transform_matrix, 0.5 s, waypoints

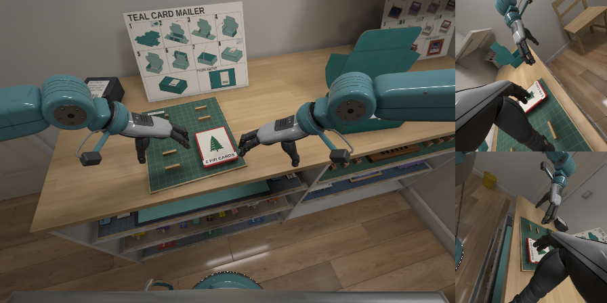R 424 -102 124, 0 -1 -100, 26 97 -1, 96, tips 16 -18 120, 21 113 120, 4 114 122. L 441 161 127, 5 2 -100, -42 91 0, 96, tips 16 9 124, 21 -107 123, 4 -101 125. Base. Head 0 54. Camera 146 0 539, 58 0 -81, 0 -100 0
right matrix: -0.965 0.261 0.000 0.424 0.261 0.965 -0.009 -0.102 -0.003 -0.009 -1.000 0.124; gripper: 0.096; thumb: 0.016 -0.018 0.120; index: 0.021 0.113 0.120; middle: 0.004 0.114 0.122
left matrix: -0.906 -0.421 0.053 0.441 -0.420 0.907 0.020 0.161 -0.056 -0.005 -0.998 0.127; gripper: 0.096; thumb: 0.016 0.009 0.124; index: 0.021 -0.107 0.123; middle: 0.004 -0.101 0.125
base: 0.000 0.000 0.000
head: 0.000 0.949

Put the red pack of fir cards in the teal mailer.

right matrix: -0.962 -0.274 0.004 0.497 -0.274 0.962 0.001 0.002 -0.004 -0.001 -1.000 0.104; thumb: 0.015 -0.020 0.119; middle: 0.004 0.114 0.121
left matrix: -0.936 -0.284 0.209 0.560 -0.278 0.959 0.057 0.216 -0.217 -0.005 -0.976 0.113; gripper: 0.081; thumb: 0.015 -0.001 0.125; index: 0.021 -0.094 0.126; middle: 0.004 -0.095 0.125
